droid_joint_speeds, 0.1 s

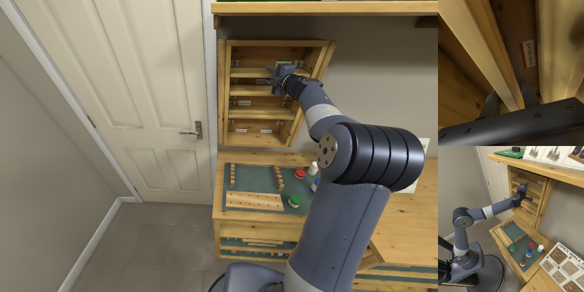R joints -2 34 54 -92 -35 2, 755 149 1383, 80 60 1, 1 0 -100, 36. Torso joints 528. Base. Camera 24 176 1563, 73 20 -65, 26 -97 0

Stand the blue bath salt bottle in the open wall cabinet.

[0.08, -0.40, 0.56, 0.19, -0.12, -0.29, 0.67, 0.000, 0.000, 0.000, 0.00]
